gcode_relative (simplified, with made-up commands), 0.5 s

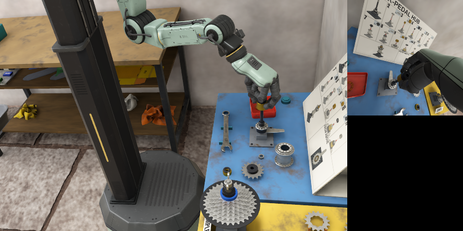R 543 -258 978, 2 -1 -100, 87 -49 2, 24, tips 19 34 148, 31 77 150, 7 77 150, -14 52 67. Base. Camera 491 -1179 1679, -20 76 -62, 98 14 -14

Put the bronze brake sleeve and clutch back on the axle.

G91 G1 X-0.3 Y-0.1 Z-58.8 A0.0 B0.0 C0.0 S8.9
